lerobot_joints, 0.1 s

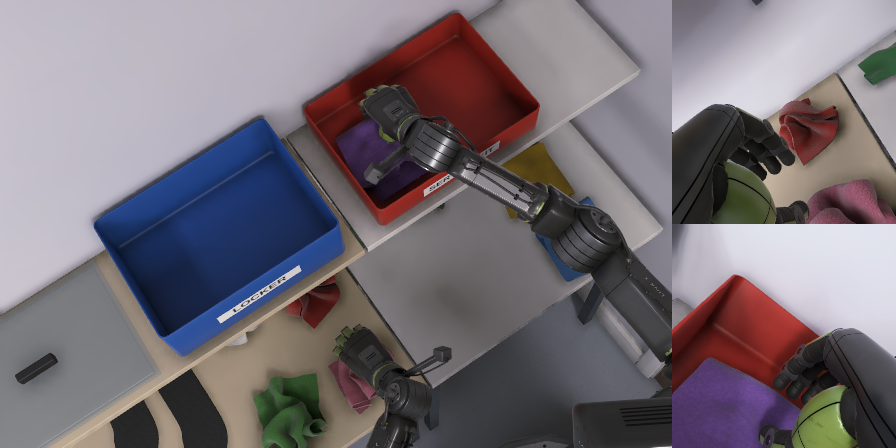R joints 89 0 -47 44 25 -71 33, 750 -58 424, 31 -1 -95, 95 -2 31, 32, tips 15 23 124, 21 71 125, 4 70 125, -12 70 122, -27 73 109. L joints 30 39 -48 121 3 -81 61, 493 166 141, 27 2 -96, -96 -8 -27, 33, tips 15 -23 124, 21 -71 125, 4 -71 125, -12 -71 122, -28 -73 109. Torso joints 469. Base. Camera 51 321 1932, 36 -13 -92, -55 -83 -10
{"right_j1.pos": 89.0, "right_j2.pos": 0.3, "right_j3.pos": -46.8, "right_j4.pos": 43.7, "right_j5.pos": 24.7, "right_j6.pos": -70.6, "right_j7.pos": 33.2, "right_grip.pos": 33, "right_thumb_x.pos": 14.8, "right_thumb_y.pos": 23.2, "right_thumb_z.pos": 124.5, "right_index_x.pos": 20.5, "right_index_y.pos": 70.5, "right_index_z.pos": 125.4, "right_middle_x.pos": 4.0, "right_middle_y.pos": 70.2, "right_middle_z.pos": 125.2, "right_ring_x.pos": -12.4, "right_ring_y.pos": 70.4, "right_ring_z.pos": 121.6, "right_little_x.pos": -27.4, "right_little_y.pos": 72.7, "right_little_z.pos": 109.2, "left_j1.pos": 29.7, "left_j2.pos": 38.5, "left_j3.pos": -48.5, "left_j4.pos": 121.5, "left_j5.pos": 3.1, "left_j6.pos": -80.9, "left_j7.pos": 60.6, "left_grip.pos": 34, "left_thumb_x.pos": 15.0, "left_thumb_y.pos": -22.9, "left_thumb_z.pos": 123.9, "left_index_x.pos": 21.2, "left_index_y.pos": -70.5, "left_index_z.pos": 125.2, "left_middle_x.pos": 3.8, "left_middle_y.pos": -71.2, "left_middle_z.pos": 125.4, "left_ring_x.pos": -12.5, "left_ring_y.pos": -71.2, "left_ring_z.pos": 121.9, "left_little_x.pos": -27.5, "left_little_y.pos": -73.4, "left_little_z.pos": 109.4, "t1.pos": 468.7, "forward.pos": 0.0, "left.pos": 0.0, "turn_left.pos": 0.0}

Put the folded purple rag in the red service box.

{"right_j1.pos": 89.2, "right_j2.pos": 0.0, "right_j3.pos": -46.8, "right_j4.pos": 42.8, "right_j5.pos": 24.7, "right_j6.pos": -70.0, "right_j7.pos": 33.0, "right_grip.pos": 34, "right_thumb_x.pos": 14.9, "right_thumb_y.pos": 22.5, "right_thumb_z.pos": 124.6, "right_index_x.pos": 20.6, "right_index_y.pos": 70.5, "right_index_z.pos": 125.4, "right_middle_x.pos": 4.1, "right_middle_y.pos": 70.3, "right_middle_z.pos": 125.1, "right_ring_x.pos": -12.2, "right_ring_y.pos": 70.9, "right_ring_z.pos": 121.5, "right_little_x.pos": -27.2, "right_little_y.pos": 71.8, "right_little_z.pos": 108.9, "left_j1.pos": 29.7, "left_j2.pos": 38.5, "left_j3.pos": -48.5, "left_j4.pos": 121.5, "left_j5.pos": 3.1, "left_j6.pos": -80.9, "left_j7.pos": 60.6, "left_grip.pos": 34, "left_thumb_x.pos": 14.8, "left_thumb_y.pos": -23.0, "left_thumb_z.pos": 123.9, "left_index_x.pos": 21.2, "left_index_y.pos": -70.5, "left_index_z.pos": 125.2, "left_middle_x.pos": 3.9, "left_middle_y.pos": -71.8, "left_middle_z.pos": 125.1, "left_ring_x.pos": -12.5, "left_ring_y.pos": -71.3, "left_ring_z.pos": 121.8, "left_little_x.pos": -27.4, "left_little_y.pos": -73.7, "left_little_z.pos": 109.6, "t1.pos": 468.7, "forward.pos": -0.1, "left.pos": 0.0, "turn_left.pos": 0.0}
